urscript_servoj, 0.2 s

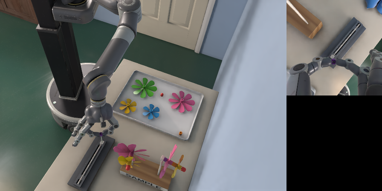R joints 26 88 -82 79 72 77 29, 341 -681 110, 4 -32 -95, -93 -37 8, 11, tips 0 -20 157, 30 111 168, 0 14 160, -30 111 168. Torso joints 785. Camera 546 -1182 1120, -4 59 -80, 99 13 5
servoj([0.4559, 1.5303, -1.4300, 1.3798, 1.2603, 1.3475, 0.5020])
rq_move(237)
set_thumb([0.000, -0.020, 0.157])
set_index([0.030, 0.111, 0.168])
set_middle([0.000, 0.014, 0.160])
set_ring([-0.030, 0.111, 0.168])
set_torso([0.785])

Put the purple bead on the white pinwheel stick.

servoj([0.4575, 1.5554, -1.4239, 1.3753, 1.2892, 1.3344, 0.5049])
rq_move(243)
set_thumb([0.000, -0.018, 0.157])
set_middle([0.000, 0.012, 0.159])
set_torso([0.783])
